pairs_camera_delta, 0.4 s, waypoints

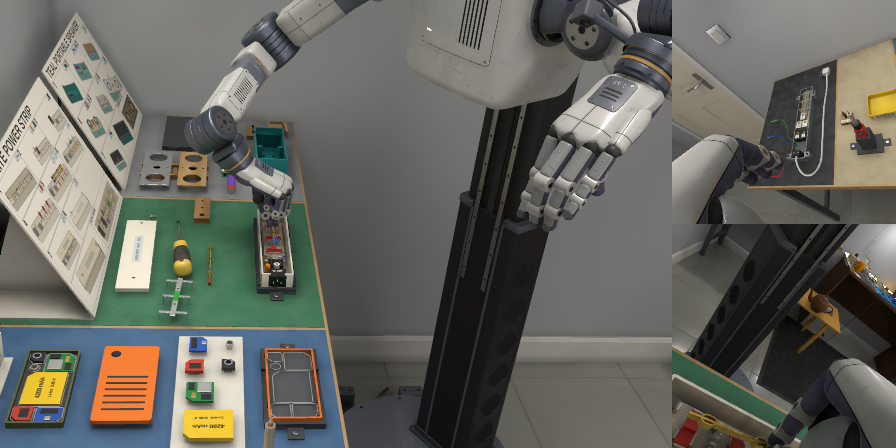R -119 -6 1563, 0 87 50, 100 0 0, 0, tips 15 38 125, 17 49 125, 6 45 63, -10 42 56, -22 41 51. L 246 -28 872, -10 87 49, 78 -24 58, 96, tips 15 12 123, 21 -106 124, 4 -106 125, -13 -107 122, -28 -104 102. Base. Camera 846, 10 -87 -49

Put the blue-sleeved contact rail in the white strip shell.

R: position x=+8 y=+9 z=+13 rotation rx=+0.0 ry=+0.1 rz=-0.2 thumb thumb_x=+2 thumb_y=+12 thumb_z=-4 index index_x=+1 index_y=-5 index_z=-2 middle middle_x=+0 middle_y=+0 middle_z=+0 ring ring_x=+0 ring_y=+0 ring_z=+0 little little_x=+1 little_y=-1 little_z=+1 | L: position x=+0 y=+0 z=+0 | base forward=+0 left=+0 turn_left=+0.0
